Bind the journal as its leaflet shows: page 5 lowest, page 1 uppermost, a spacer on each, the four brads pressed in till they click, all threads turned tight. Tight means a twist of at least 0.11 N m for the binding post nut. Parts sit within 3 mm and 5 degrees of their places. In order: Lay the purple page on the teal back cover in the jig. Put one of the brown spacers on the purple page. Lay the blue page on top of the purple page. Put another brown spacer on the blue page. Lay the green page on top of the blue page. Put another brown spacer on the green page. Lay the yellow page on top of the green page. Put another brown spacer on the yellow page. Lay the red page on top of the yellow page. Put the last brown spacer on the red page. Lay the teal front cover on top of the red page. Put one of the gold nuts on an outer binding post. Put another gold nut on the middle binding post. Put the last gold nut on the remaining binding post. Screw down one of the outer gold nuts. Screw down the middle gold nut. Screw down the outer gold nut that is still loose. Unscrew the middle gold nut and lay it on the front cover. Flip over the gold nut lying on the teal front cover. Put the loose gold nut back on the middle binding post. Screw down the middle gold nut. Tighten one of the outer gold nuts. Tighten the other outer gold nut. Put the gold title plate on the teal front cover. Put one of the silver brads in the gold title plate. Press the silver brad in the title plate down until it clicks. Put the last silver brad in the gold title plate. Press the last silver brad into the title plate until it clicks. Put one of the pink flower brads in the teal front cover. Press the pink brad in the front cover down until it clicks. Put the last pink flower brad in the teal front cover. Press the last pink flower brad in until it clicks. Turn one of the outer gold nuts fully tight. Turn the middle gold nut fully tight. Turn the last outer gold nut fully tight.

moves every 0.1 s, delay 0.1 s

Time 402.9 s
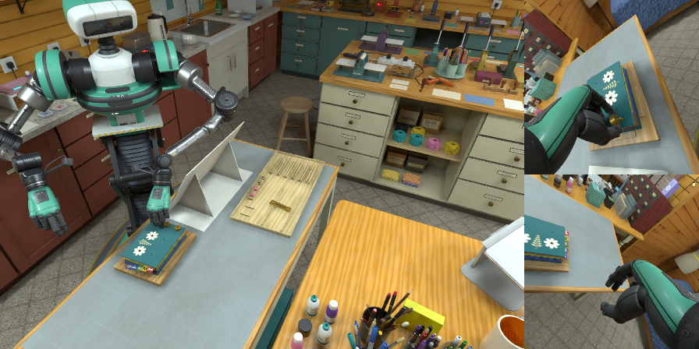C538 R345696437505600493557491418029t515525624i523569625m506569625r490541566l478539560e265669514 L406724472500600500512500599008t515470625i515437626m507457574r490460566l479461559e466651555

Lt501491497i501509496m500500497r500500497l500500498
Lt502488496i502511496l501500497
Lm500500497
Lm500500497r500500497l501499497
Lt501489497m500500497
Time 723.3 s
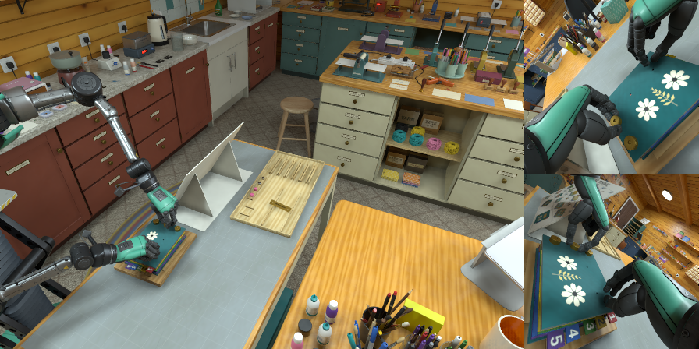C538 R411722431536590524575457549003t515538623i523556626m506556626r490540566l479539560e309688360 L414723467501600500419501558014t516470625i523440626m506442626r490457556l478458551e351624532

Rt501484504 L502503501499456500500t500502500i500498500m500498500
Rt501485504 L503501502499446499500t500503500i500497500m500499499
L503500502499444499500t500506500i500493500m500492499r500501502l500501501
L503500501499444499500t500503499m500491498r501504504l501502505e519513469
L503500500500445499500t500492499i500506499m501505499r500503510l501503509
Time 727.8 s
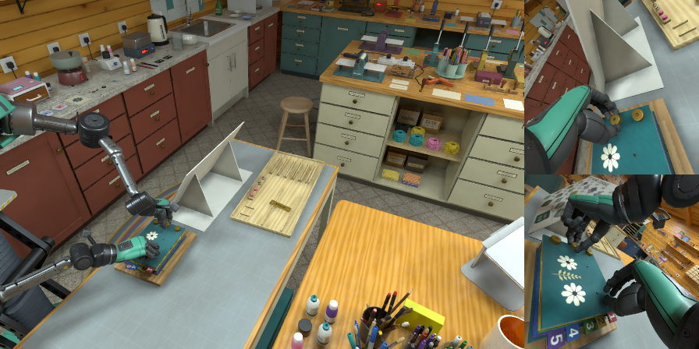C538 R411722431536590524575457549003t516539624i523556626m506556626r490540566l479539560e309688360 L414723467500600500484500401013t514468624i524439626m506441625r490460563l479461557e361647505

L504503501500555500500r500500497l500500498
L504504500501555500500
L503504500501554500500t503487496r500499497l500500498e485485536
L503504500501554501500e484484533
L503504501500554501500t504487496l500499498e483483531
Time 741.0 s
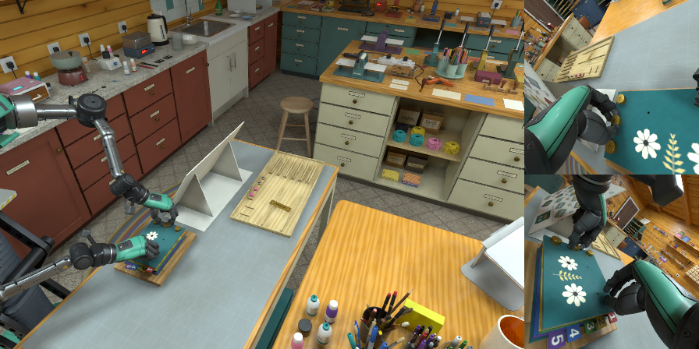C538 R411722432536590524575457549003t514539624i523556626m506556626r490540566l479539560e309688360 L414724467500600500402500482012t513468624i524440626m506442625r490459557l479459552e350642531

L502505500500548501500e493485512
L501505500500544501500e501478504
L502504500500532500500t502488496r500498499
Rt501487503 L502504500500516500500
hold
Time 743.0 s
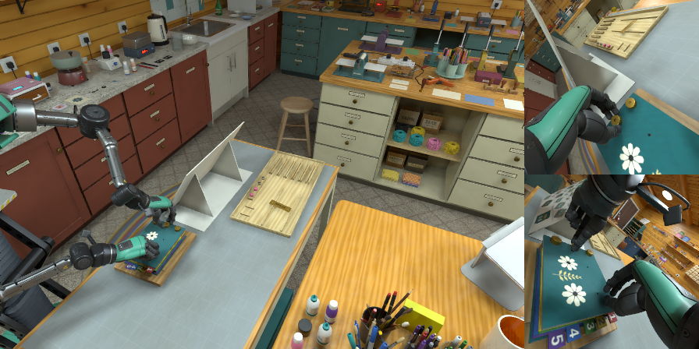C538 R411722432536590524575457549003t515538624i523556626m506556626r490540566l479539560e309688360 L414723467501600499440500420016t514470625i524439626m507439626r490460566l479461559e356649517

L500502500500447501500t502487496i499504498m499504497r500500497l500500497
L500503500501465501500t502486496i499505498m499505497l501500497
L501505501501489500500i499506498r500500497
L502504501500518500500t502490497m500503499r500500497l501499498
Rt500487503 L503504502500539500500t502492498m500502500l500500498
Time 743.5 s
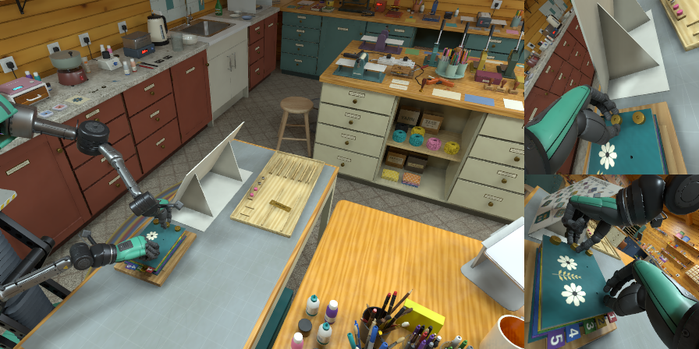C538 R411722431536590524575457549003t516539624i523556626m506556626r490540566l479539560e309687360 L414723466500600500502500400013t514467624i524438625m506441624r490460563l479461557e359654501

L503503502500551500500t502491498r500500497l500500498e495487537
Rt500487503 L503503501501554500500t502489497i499507498m500503499r500500497l500500498
L503504501501555501500t502488497l500499498
L503504501501555501500r500499498l500499498e486483539
L503504501500554501500l500499498e484482537
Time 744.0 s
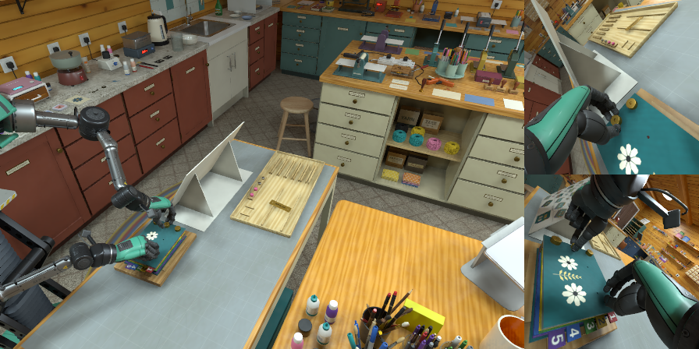C538 R411722431536590524575457549002t515539624i523556626m506556626r490540566l479539560e309688360 L414724467500600500431500428013t514468624i524439625m506442624r490460559l479460553e355649519

L503504501500554500500r500499498e483483534
L503504501500555500500e483484530
L502504501500554501500
L502504501500550501500m501501500r499498499l500499499
L501505500500545501500e497483508
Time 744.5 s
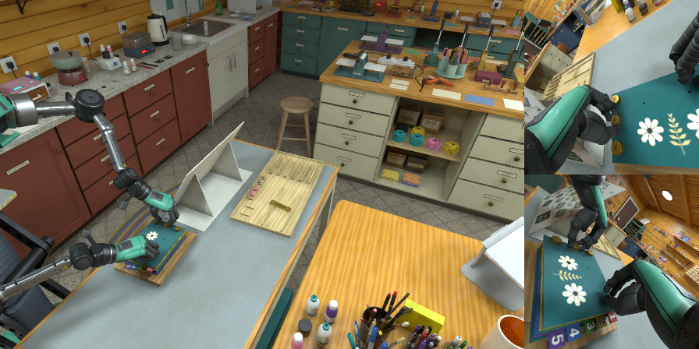C538 R410722432536590524575457549002t515539624i523556626m506556626r490540566l479539560e309688360 L414724467500600500401500512013t515468624i524439625m506442624r490459556l478459551e347640535

L501504500500537500500t500492498i499504499m500501500r500499500e503481501
L502503500t500498500i500501500r501501500l500501501
L502502500500500501500t500501500i500499500m499500499
L501503500500477501500t500502500i500499500m500499500r500501500e495516502
L501502501499461500500t500502500i500498500m500498500
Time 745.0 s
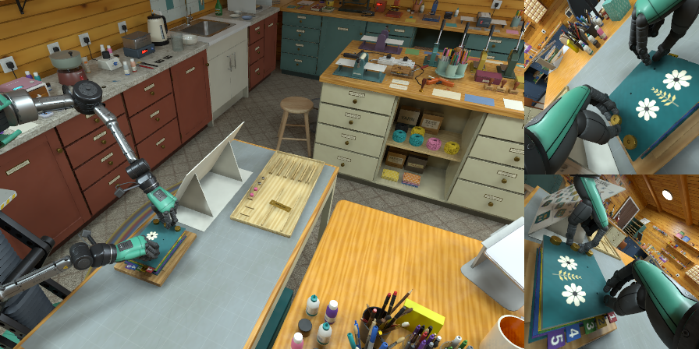C538 R411722431536590524575457549003t515539624i523556626m506556626r490540566l479539560e309687360 L414724467501600500417500556014t514469625i524438625m506441625r491458556l478459551e346634537

L503501501499450499500t501502500i500498500m500498500
L504500500499447499500t501505500i500494500m500494500r500501502l501500502e513516479
L503500500499445499500m500493500r500501503l501500503e518515471
L502500500499445499500t500494500i499504500m501502501r500501509l501502508
L502501500500445499500i499506500m501504501
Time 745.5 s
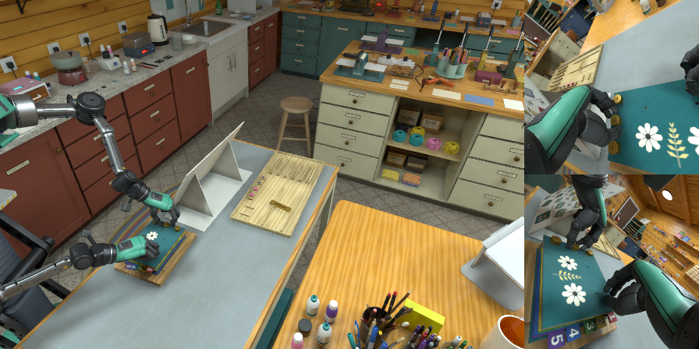C538 R411722431536590524575457549003t515539624i523556626m506556626r490540566l479539560e309687360 L414724467499600499401499489024t515473625i524433626m505435625r491459557l478459552e349644531

L501502500500446500500i499506500e520516456
L502502500500445500500t500498500i500506500m500506500
L502501501500445500500t501499499i500501499m500506499
L501502501500445501500t501496499i500502499m500502499e511513454
L500502500500450501500t502490498i499503499m500502498l500499499
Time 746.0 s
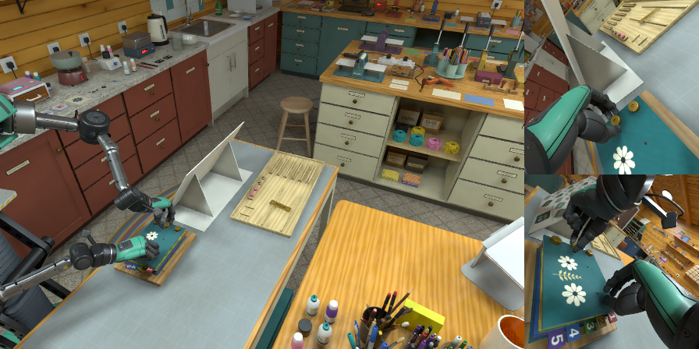C538 R411722431536590524575457549002t515539624i523556626m506556626r490540566l479539560e309688360 L414723467501600499450500413016t514469625i524439626m506439626r491460565l479461560e357652512

L501502500501468501500t502486497i499506499m500502499r499499498l500500498
L502504501501492500500t503485496i499508498m500504498r500500497l501500497
Rt500487503 L503504502500521500500t502488497r500500497l501500497
L503503502500541500500t503490497i499507498m500503499r500500497
L504503502500552500500t503488496i498508497r500500497l501500498e494486538
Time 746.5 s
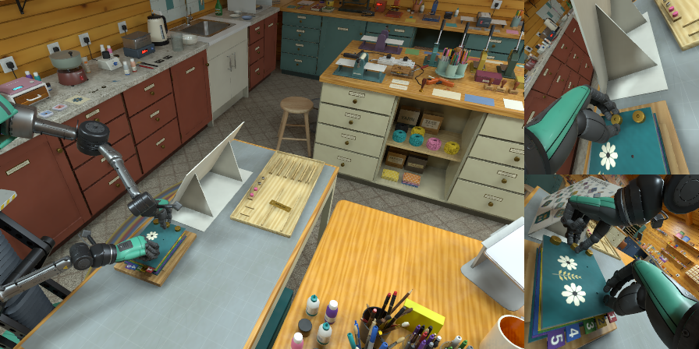C538 R411722431536590524575457549002t515539624i523556626m506556626r490540566l479539560e309688360 L414723466501600500499500400013t514467625i524438626m507441625r490460563l479461557e359654504

L504503501501554500500t503487496r500500497l500500498e492483539
L504503501501554501500t503486496r500500497l500500498e489483539
L504503501501554501500l500500498e486484539
L503503501500554501500r500499498l500499498e484484537
L503504500500554500500t504486496
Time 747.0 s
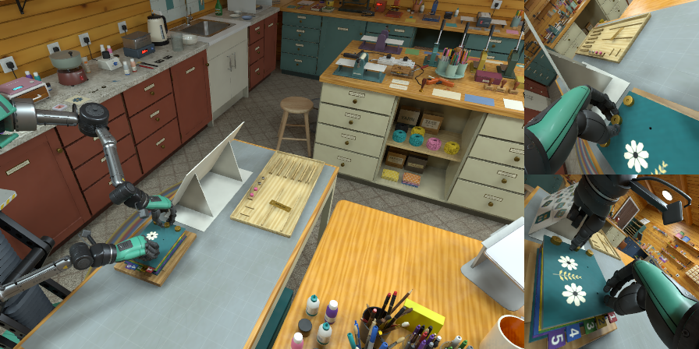C538 R410722432536590524575457549002t515539624i523556626m506556626r490540566l479539560e309688360 L414724467500600501417500444013t513468625i524439625m507441625r490460559l479461554e353647523

Rt500486503 L503504500500554501500
L502504500500553501500r499499499l500499499e486482523
L502504500500548501500
L501505499500543501500e499481506
L501505499500535501500i499509497r500499499l500499499e504482500
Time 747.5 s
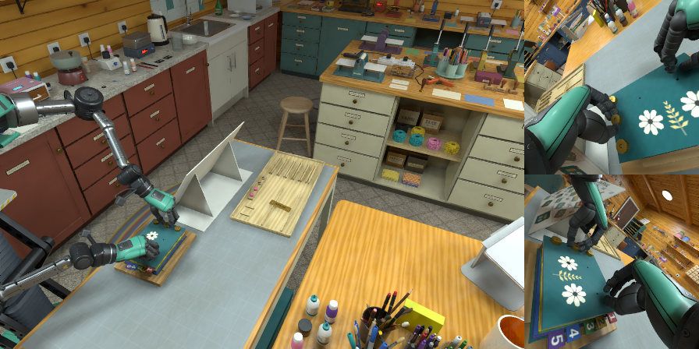C538 R411722432536590524575457549003t515538624i523556626m506556626r490540566l479539560e309688360 L414724467500600501405500530013t514467625i524438625m507441625r490458557l478459552e345639537

L502504500499520501500e504489498
L502504500499507501500
hold
hold
L501503499500498501500t502492498i499505499m500502499
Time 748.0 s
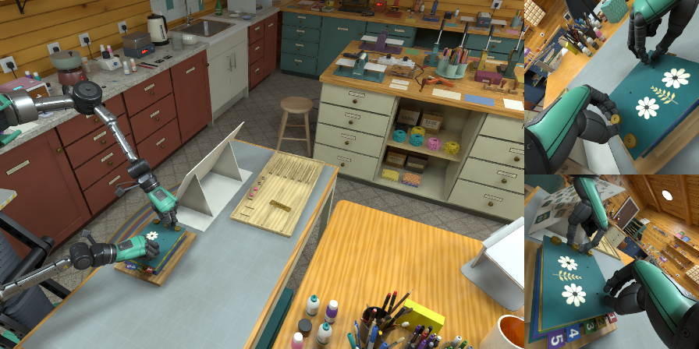C538 R411722432536590524575457549003t515538624i523556626m506556626r490540566l479539560e309687360 L414724467501600500419501559013t514467625i524438625m507441625r490458556l478458551e346634537

L501502499500494501500t500499500i500501500m500501500
L501502499500479502500t500501500i500499500m500499500e496515501
L502502499499463501500t501502500i500499500m500499500
L502502500499451500500t501502500i500498500m500498500
L503501500499446499500t500502500i500497500m500499500
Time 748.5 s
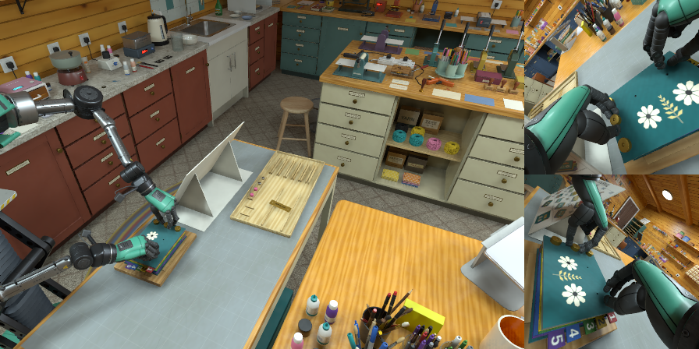C538 R411722432536590524575457549002t515539624i523556626m506556626r490540566l479539560e309688360 L414724467500600500404500529017t514469625i524437626m507438626r490458556l478458551e345639537

L503500500499444499500t500506499i500494499m500493499r500501502l500501502e518516472
L503501500500444499500t501497500i499503500m500502500r500502510l501503508
Rt501486502 L503501500500445499500t501494500i499505500m500505500l501502508
L502501500500445500500t501494500i499505500m500505500l501501506e520516456
L501501501500444500500t501499500i500506500m500506500
